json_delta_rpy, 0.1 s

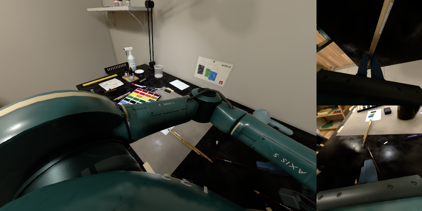R 442 -92 73, -27 80 -54, 95 32 0, 0. L 252 -208 86, -21 -25 -95, 79 -62 -1, 10. Base. Head 46 41. Camera 88 60 475, 52 54 -66, 72 -70 0

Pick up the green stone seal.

{"left": {"position": {"x": -6.5, "y": -9.8, "z": -15.5}, "rotation": {"roll": -1.1, "pitch": 0.3, "yaw": 1.5}, "grip": 0.00}}
